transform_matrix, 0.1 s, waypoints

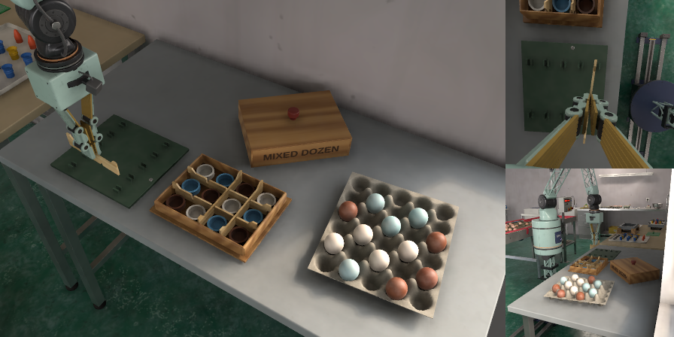R 626 -235 90, 1 0 -100, -100 8 -1, 3. Base. Camera 128 -983 876, 59 36 -72, 53 -85 1
matrix: -0.078 -0.997 0.008 0.626 -0.997 0.078 -0.001 -0.235 0.000 -0.008 -1.000 0.090; gripper: 0.003
base: 0.000 0.000 0.000

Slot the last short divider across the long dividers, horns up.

matrix: -0.284 -0.959 -0.001 0.637 -0.959 0.284 -0.002 -0.270 0.002 0.001 -1.000 0.116; gripper: 0.000
